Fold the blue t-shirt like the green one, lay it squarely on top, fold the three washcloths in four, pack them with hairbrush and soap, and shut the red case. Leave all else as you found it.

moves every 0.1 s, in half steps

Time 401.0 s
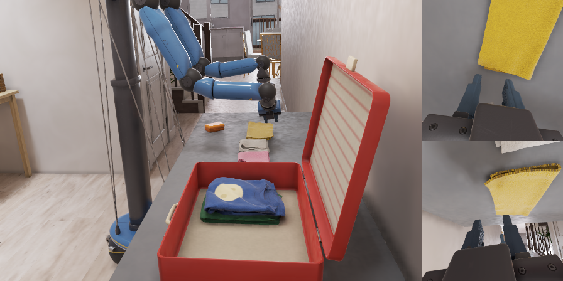C519 R564619665518570569402510516033e477566644 L565621720507600500401507512037e486567748

R498500501
L498500501
R498498501500498500514
R499498506497494500500 L500492510500498497500
R499496513493488498500 L500486520499496496500
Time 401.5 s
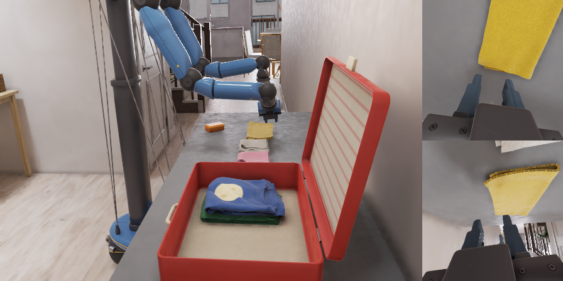C519 R564619665517570569401510514038e477566644 L565620721508600500401508511037e486567748

R498496521489480496500 L498480531499494496500
R497494527485474493500 L497476540501492494500
R497492530485472493500 L498474544501490494500
R497492530485472493500 L498472541500490493500
R494494529485472493500 L498474541500490493500
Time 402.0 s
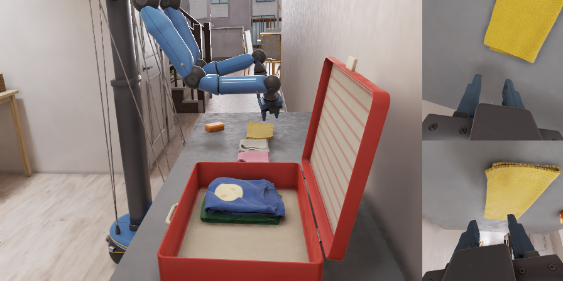C519 R563618672505578562402516488047e481564647 L565614732513599500401513503037e481570752

R494494529484472492500 L497476540501490494500
R495494531484472492500 L495476541501490494500
R497496532485472493500 L497476540500490493500
R497496532485472493500 L497478540500490493500
R497496532485472493500 L494478539501492494500
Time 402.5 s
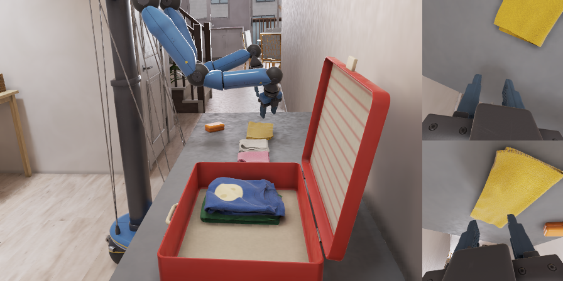C519 R562617681496587550410519460047e485562653 L564607743520598501402520493037e477571756

R497494532485472493500 L494478536501492494500
R497496532485472493500 L494480536501490494500
R495498534485472493500 L493482535498490494500
R495496534485472493500 L495482534497490492500
R496496535485472493500 L495482534494488492500
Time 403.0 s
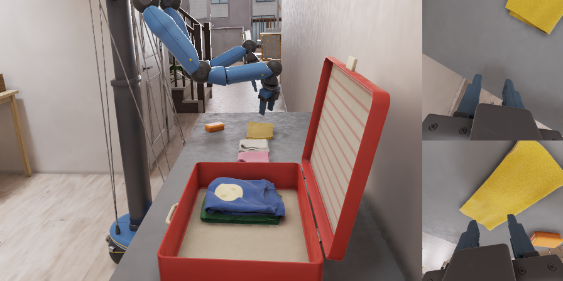C519 R561616690490593535426516434047e488560660 L563601753525597502405525484037e473573759

R497496537485472493500 L494484532494488492500
R497496537485472493500 L494484532493488490500
R497496537484472492500 L494482532491488492500
R496498538484472492500 L493484530491490492500
R494498539485472493500 L493484530493490490500
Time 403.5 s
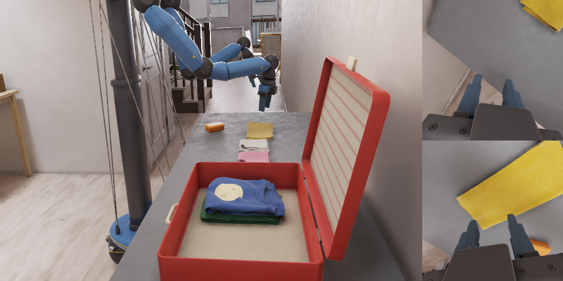C519 R560615701489598517448509415047e490557669 L561597762533594498409532472037e468574761

R497496540485474493500 L493486530494488492500
R497496540485474493500 L491486529492488493500
R495498541485472493500 L491486529491488492500
R496496542485472493500 L490486527493488490500
R495496544485472493500 L490488527493488490500
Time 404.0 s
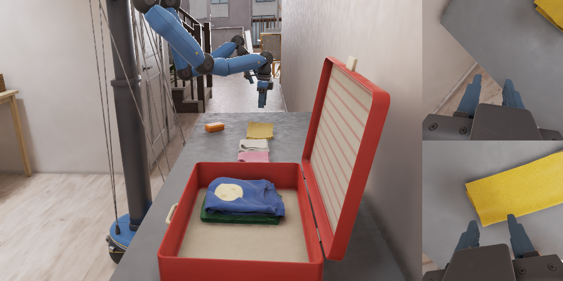C519 R559614712493600500473499404047e491554679 L559593770541591496416536459037e463575763

R496496542485474493500 L490488527491490492500
R496498535488478494500 L491492522494492495500
R497498527492484496500 L495494514496494495500
R499498513496492498500 L498496507
hold
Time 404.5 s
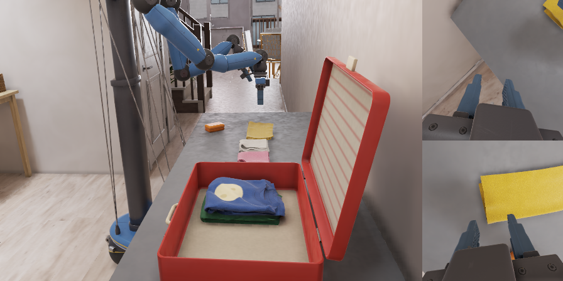C519 R559614721499599490490490401047e491550686 L557591775547588494421539452037e460575763

hold
hold
R500502500
R500510500e499510498 L500508500e500508500
R500522500e499526498 L500524500e500524500
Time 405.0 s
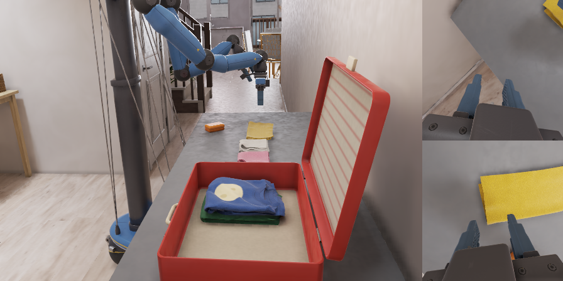C519 R559615720499599490490490401047e491551686 L557592775547588494421539452037e460576763

R500538500e499538498 L500538500e499538498
R500548500e500542500 L500548500e496542498
R500552500e500542500 L500552500e494542499
R500546500e500542500 L500546500e497542500
R500540500e500542500 L500540500e500542500
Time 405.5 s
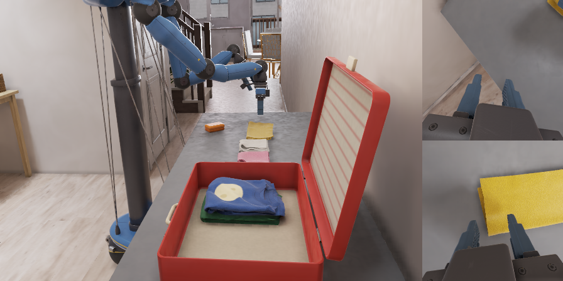C519 R559628720498599490490490401047e491562686 L557605775547588494421539452037e459587763

R500536500e499542498 L500538500e500540500
R500534500e497542500 L500534500e500540500
R500524500e497538500 L500522500e506536501
L500508500
hold
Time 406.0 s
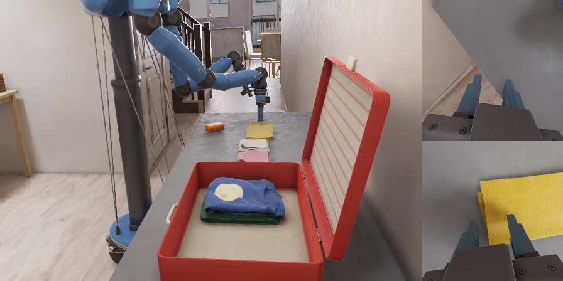C519 R559635720498599490490490401047e491572686 L557612775547588494421539452037e460597763

hold
hold
hold
R500508500
R499516498
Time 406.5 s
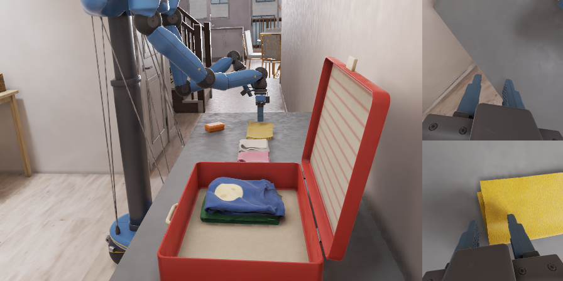C519 R559636720498599490490490401047e491571686 L557612775547588494421539452037e460596763

R499518498
R499516498
R499516498499500498500
R500516500
R498510501
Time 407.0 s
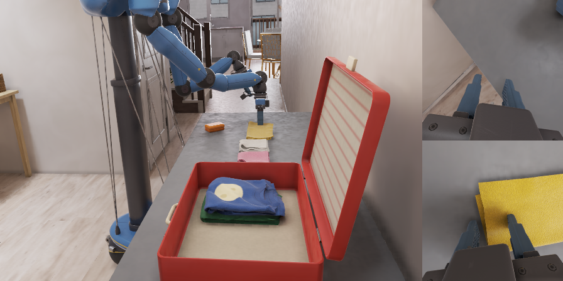C519 R558641720499599489490489401047e491571686 L557612775547588494421539452037e460596763

hold
R500500500
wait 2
R500502500
R500504500
R500506500
hold
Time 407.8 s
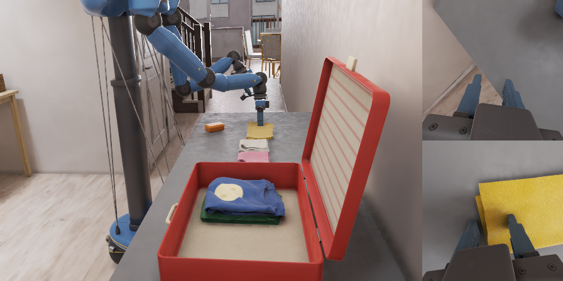C519 R558641720499599489490489401047e491571686 L557612775547588494421539452037e460596763

hold
R499506498 L500500500
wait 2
R499506498500500500492
R499506496
R500506493
R497506490
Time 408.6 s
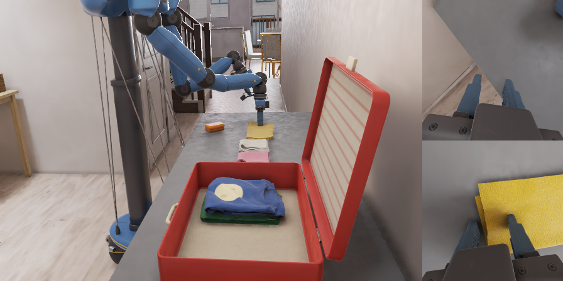C519 R558641720499599490490490401044e491572686 L557612775547588494421539452037e460596763

R498506487
R499506488500500500492
R498506487
R496508488503500500492
R498508487
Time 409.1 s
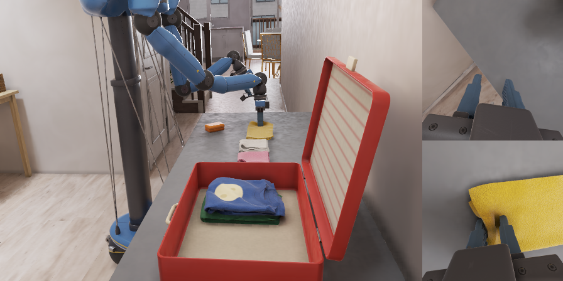C519 R558641717500600490490490401023e490573684 L557612775547588494421539452037e460596763

R497508490500500500492
hold
R498508497501500502493
hold
R498510497498500501495
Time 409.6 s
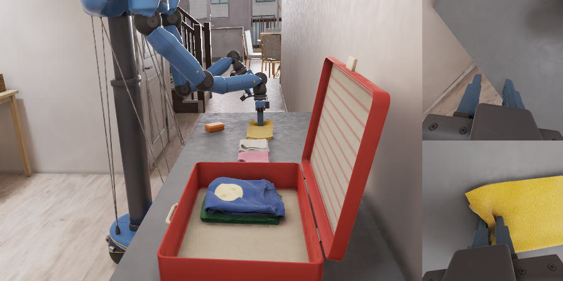C519 R558641716500599490490490401011e489574683 L557612775547588494421539452037e460596763

hold
hold
R498498494507500500500
R496486491516500501495
R497472485523500501500
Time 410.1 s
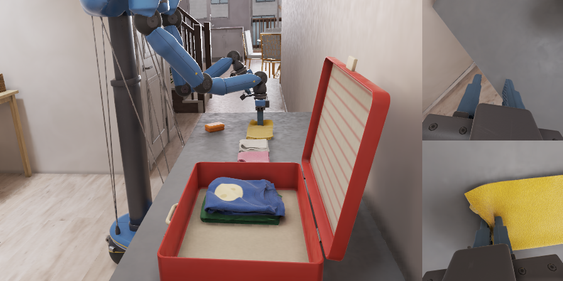C519 R558639715500600497490497401009e487576681 L557612775547588494421538452037e460596763

R496460481526500498500
R495456476523498498500
R493458470519498499496
R494464465514500499500
R495470459512500499500
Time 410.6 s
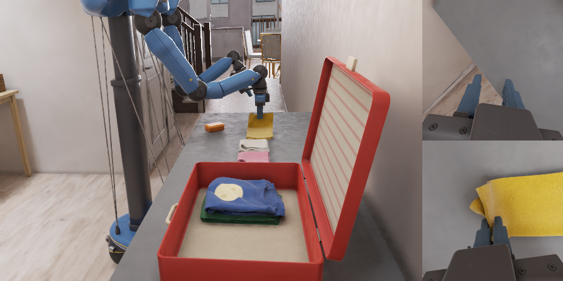C519 R556628707502599516491516402008e482583671 L557612775547588494421539452037e460596763

R492474456512500499500
R492478456512500499500
R493484453512500499500
R492488452512500499500
R490494450512500499500
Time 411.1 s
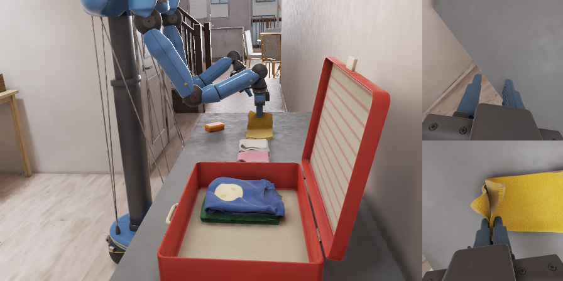C519 R554623694503596527492528404008e477587663 L557612775547588494421539452037e460596763

R490500450512500499500
R492502452512500499500
R492506452512500499500
R492510452512500499500
R493516453512500499500
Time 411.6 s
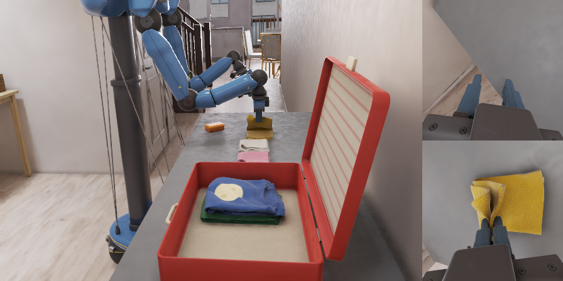C519 R552625680504592538492539408008e472590656 L557612775547588494421539452037e460596763

R494524458513500498497
R494532465514500499497
R494538472514500499497
R496540478513500498497
R498536487512500499497
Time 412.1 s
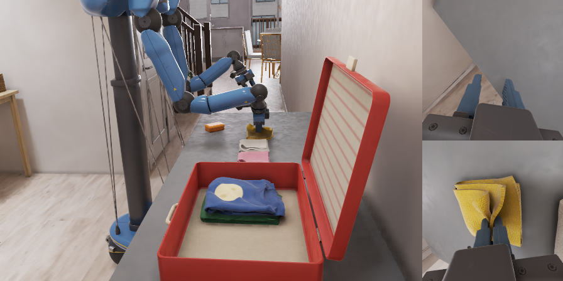C519 R550634672505586550493551414008e468591651 L557612775547588494421539452037e460596763

R498528494509502498497
R499514496504502499497
R499504498
hold
hold
hold
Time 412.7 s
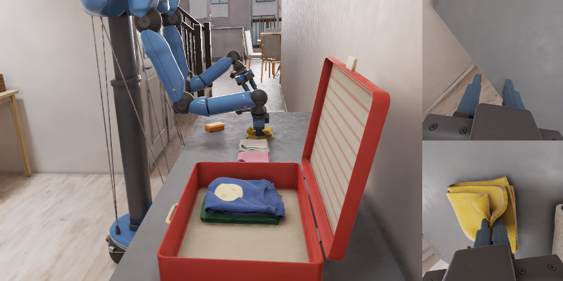C519 R550637671506585553492553416008e468591650 L557612775547588494421539452037e460596763

R500496500494498499532
R500492500488498501500
R500490497481500501500
R500492493477500502500
R498494484475500503500
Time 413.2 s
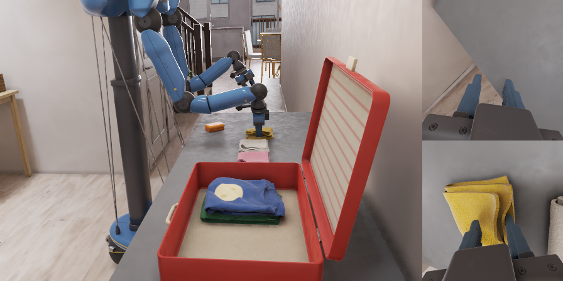C519 R550635670504592539492539408040e468591652 L557612775547588494421539452037e460596763

R498496474474500502500
R496494471476500501500
R496490471479502498500
R498488474481502494500
R497484480484502492500
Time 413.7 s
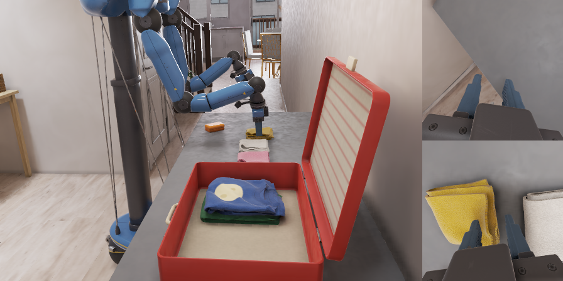C519 R550633662507598519492520402040e468591653 L557612775547588494421539452037e460596763

R499480488487502489500
R502478496489502488500
R504476499492502489500
R503474500492500489500
R504470502492500489500
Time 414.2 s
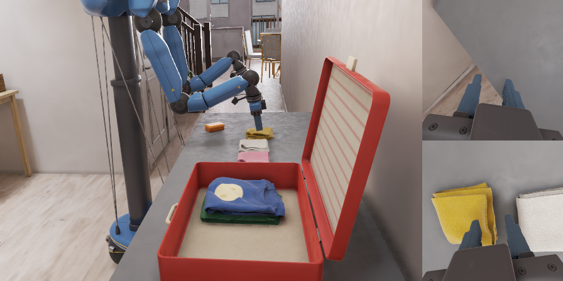C519 R550626661518598509492511401040e464593654 L557612775547588494421539452037e460596763

R505470504492502489500
R505474504493502490500
R502480503497502492500
R501490502499500496500
R500498500499500498500
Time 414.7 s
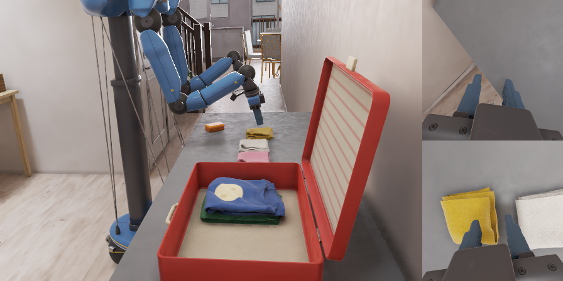C519 R551621662525597505491507401040e462593655 L557612775547588494421539452037e460596763

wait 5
R501500502
hold
hold
hold
L491500492497492500540
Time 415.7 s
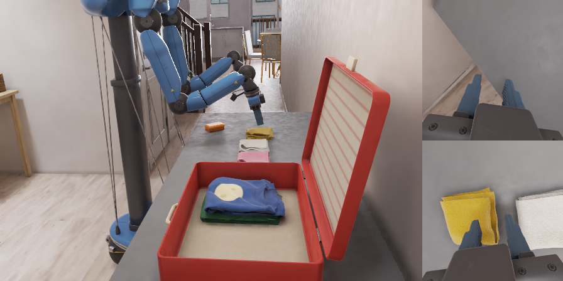C519 R551621662525597505491507401040e462593655 L557612775547588494421539452037e460596763

L483500480496486501540
L475500469494480502540
L468502459491472502540
L464504457490470503540
L464504457490470503531
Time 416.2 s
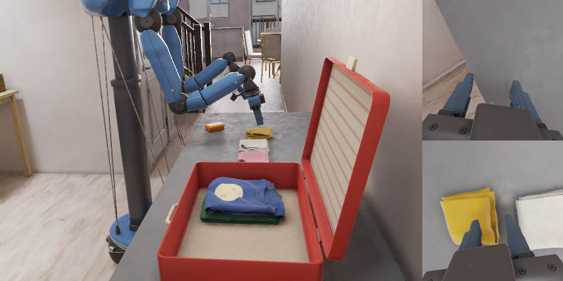C519 R551621662525597505491507401040e462593655 L549613766546589498433533433067e451597761

L464506457490470503500
L464506457490472503500
L462506456491472502500
L464508454491470502500
L464510454490470503500
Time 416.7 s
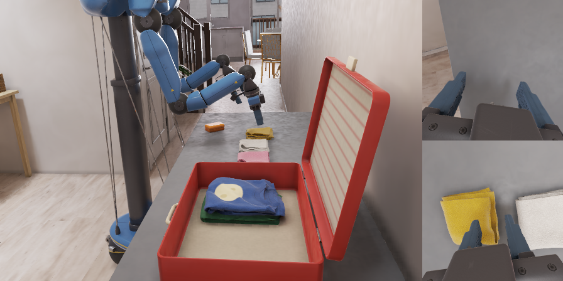C519 R551621662525597505491507401040e462593655 L539615754545589504455526414084e442596762

L462510456490472503500
L461508454490472503500
L461510454490470503500
L461510454490470503500
L461512454490470503500
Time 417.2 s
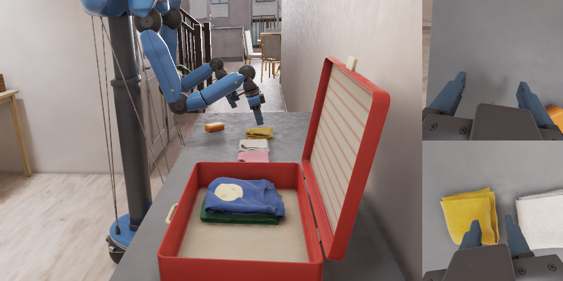C519 R551621662525597505491507401040e462593655 L528617741541591508481517403084e437596766

L461512454489472506500
L460512452490472510500
L459514451490472510500
L459516451490472510500
L457518452491472512500
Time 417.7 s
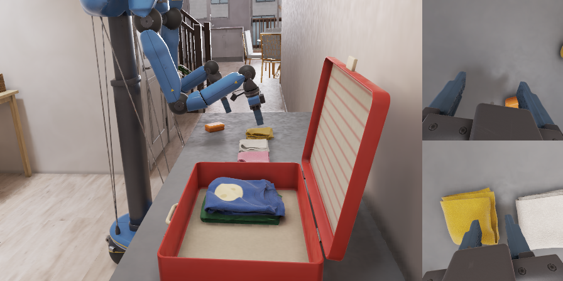C519 R551621662525597505491507401040e462593655 L517621728532594510508507401084e440596768

L459520451491472512500
L458520449490472510500
L456520450491472512500
L458522449491470512500
L460522450490472510500
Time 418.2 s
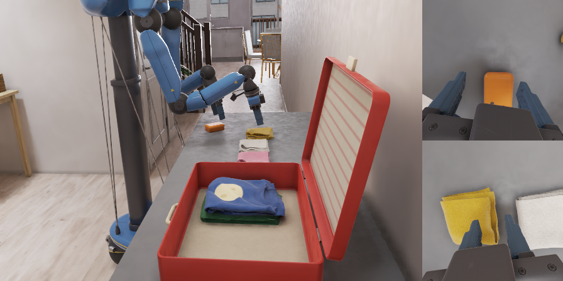C519 R551621662525597505491507401040e462593655 L505627714520598509535502406084e445597766

L466518461493478508500
L474512472495484506500
L487506485
hold
L500500500
hold
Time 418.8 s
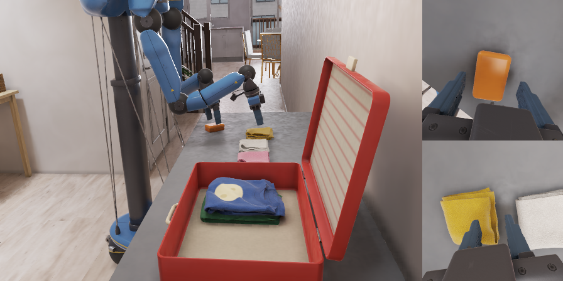C519 R551621662525597505491507401040e462593655 L499630707514599507546500411084e447597765

L500502500
L501512502
L502524503
L504528502
L504528502
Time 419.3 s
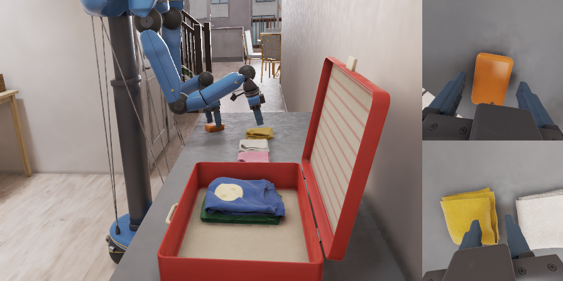C519 R551621662525597505491507401040e462593655 L500635708514599507546500411084e446597766

L504528502
L502526503
L501516502
hold
hold
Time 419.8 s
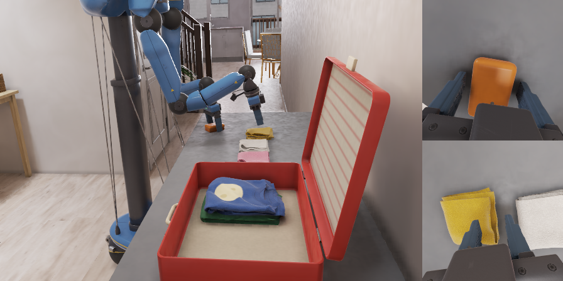C519 R551621662525597505491507401040e462593655 L501640708514599507546500411084e445597767

hold
L498500501498500501495
hold
hold
hold
L500498500500500500495
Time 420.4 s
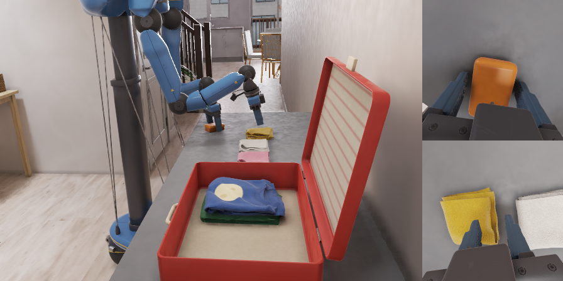C519 R551621662525597505491507401040e462593655 L500640708514599507546499411079e445596767

hold
L500500500500500500495
hold
L500500500500500500495
hold
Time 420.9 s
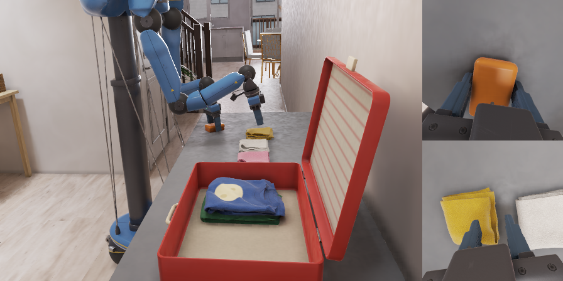C519 R551621662525597505491507401040e462593655 L501640708514599507546500411064e445596767

L500498500500500500495
hold
L500500500500500500495
hold
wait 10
R500498503498500501516 L506480505503502498500
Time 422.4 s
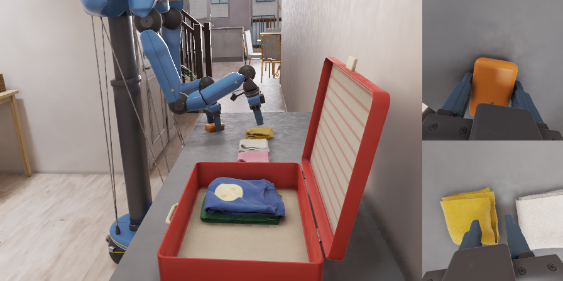C519 R551621662525597504491507401040e462593655 L501640708514599507546500411063e445596767

R501498504497498502500 L513462515504504495500
R500500507496500505500 L526456528504508492500
R499500513496500508500 L537456540504512492500
R501500522492500509500 L544464550504516495500
R503504530490502510500 L550474558504518495500
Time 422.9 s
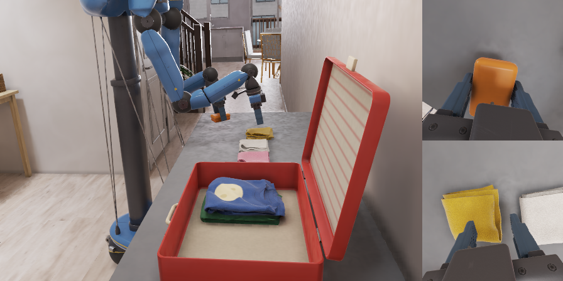C519 R551621666519598499491501400056e466592657 L510629719520598508535500406063e444596767

R503506535491504512500 L555482561502518496500
R504506539491502512500 L559484563502518496500
R504508539491502512500 L563486565502520496500
R504510539491502512500 L565488564502520496500
R503510538493502510500 L566490559502520496500
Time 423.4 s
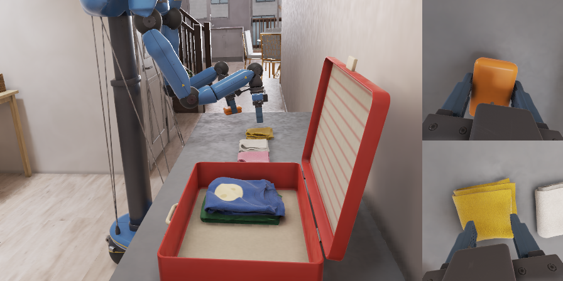C519 R553624677507599490489491401056e474588663 L527625736524597505517500402063e443597764

R502510533493502508500 L565492551500520497500
R503512530493502508500 L567492547502522499500
R503514530493500508500 L570492545500522500500
R503518528493500508500 L574492540500522500500
R502518526495500506500 L573494535501522502500
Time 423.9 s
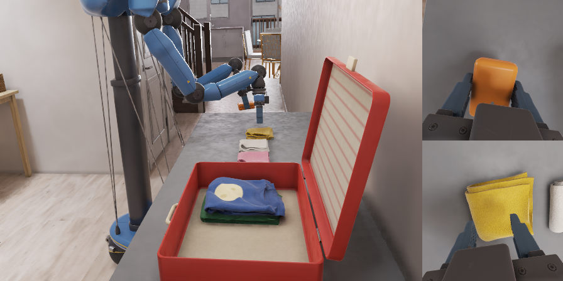C519 R553628685500599483489483402056e479585669 L547624749525597499496500400063e457597760

R501516522496500505500 L560494528501518502500
R501510514497502502500 L541496519500512500500
R499504506 L520496510
R498500501500500500500
L499498498
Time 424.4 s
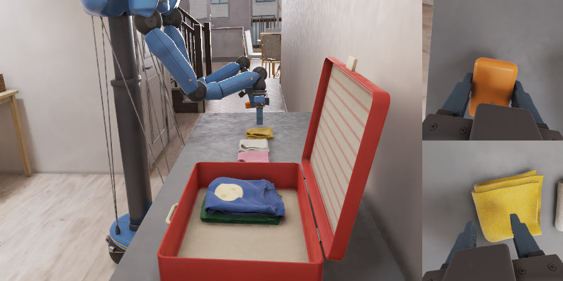C519 R554630688498598481489481402056e481583671 L554623753524597498489500401063e466595760

hold
hold
hold
R500506500
R500514500
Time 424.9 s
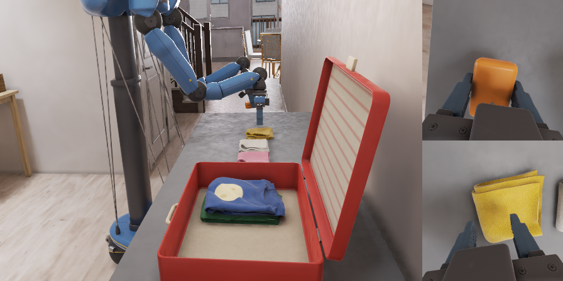C519 R554631688498598481489481402056e481583671 L554623752524597498489500401063e466595760

R500520500
R501526502
R501528502
R501528502
R501522502
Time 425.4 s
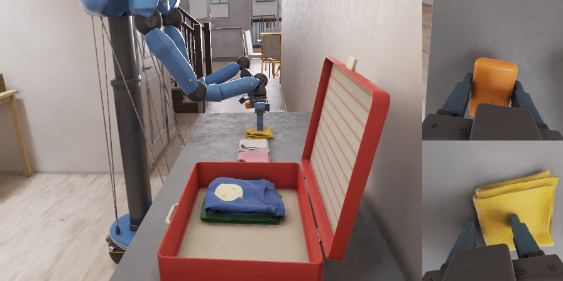C519 R554639688498598481489481402056e481584671 L554623752524597498489500401063e466595760

R501514502
R500508500
hold
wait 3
R500502500
R499504498
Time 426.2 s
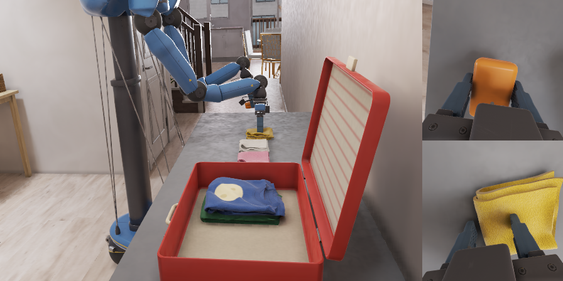C519 R554640688498598481489481402056e481583671 L554623752524597498489500401063e466595760

R499504498
hold
R500504500
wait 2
R499504498500500500492
hold
R498504494
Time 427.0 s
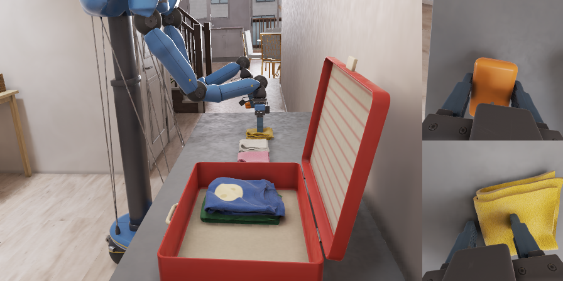C519 R554640688498598481489481403053e481583671 L554623752524597498489500401063e466595760

R497504490
R497502490501500502492
R498504487
R499504488500500500492
R498504487
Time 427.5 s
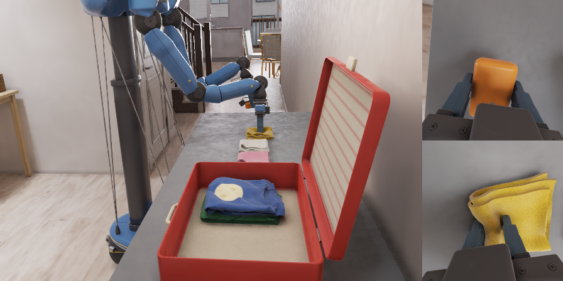C519 R554640685498598480489480403032e480584670 L554623752524597498489500401063e466595760

R496506488500500500492
R497506490
R497506492503500500492
R498506494
R499506498501500502492
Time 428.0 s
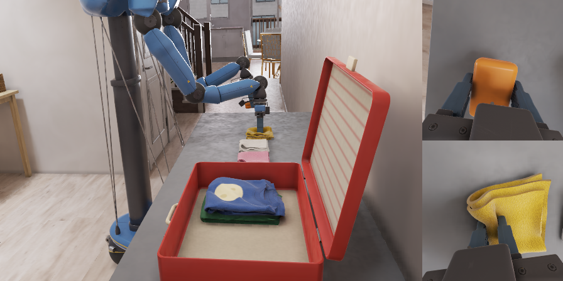C519 R554640683498598481489481403016e479585669 L554623752524597498489500401063e466595760

hold
R500508500500500500493
hold
R498506501503500500493
hold
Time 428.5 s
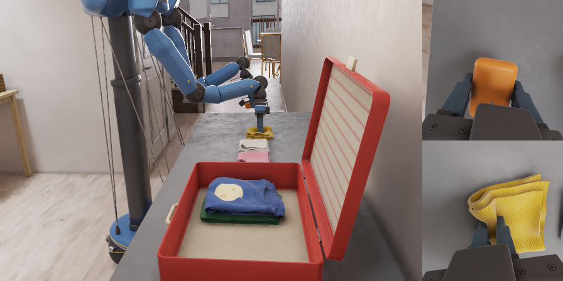C519 R554640683498598480488480403015e480585669 L554623752524597498489500401063e466595759

hold
R499498498502498499500
R499486498503498498500
R499474496506500495500
R500464493506500495492
